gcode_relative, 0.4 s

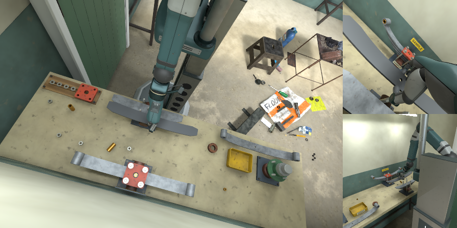R 34 485 155, 1 1 -100, -4 100 1, 24, tips 17 20 107, 16 74 107, 7 45 63. Base. Camera 37 743 866, -9 -41 -91, -95 -24 21

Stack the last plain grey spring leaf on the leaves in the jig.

G91 G1 X-5.9 Y-39.6 Z8.1 A0.0 B1.0 C-0.5 S8.2
